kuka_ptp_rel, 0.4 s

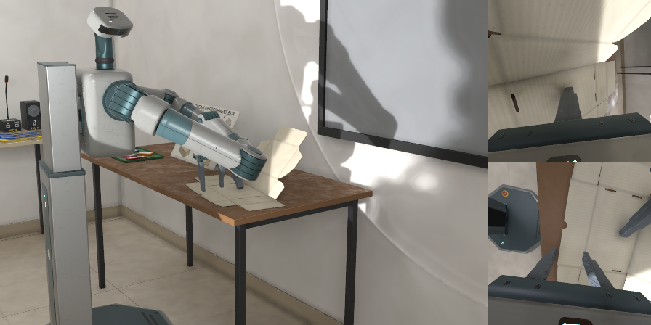R joints 59 28 -73 132 65 -103 3, 428 -63 54, 7 10 -99, 100 2 7, 66. L joints 78 36 -103 100 101 -36 52, 584 18 17, 1 -65 -76, 1 -76 65, 0. Torso joints 655. Base. Camera -464 -2239 652, 42 88 -21, 90 -43 0

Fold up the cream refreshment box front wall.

R: PTP_REL {A1 3.50, A2 -0.86, A3 -4.62, A4 -0.55, A5 0.87, A6 2.33, A7 3.08}
L: PTP_REL {A1 0.08, A2 0.05, A3 0.02, A4 0.10, A5 0.02, A6 -0.05, A7 0.05}
SET_torso({t1 -0.9})
SET_base({forward -0.1, left 0.0, turn_left -0.05})
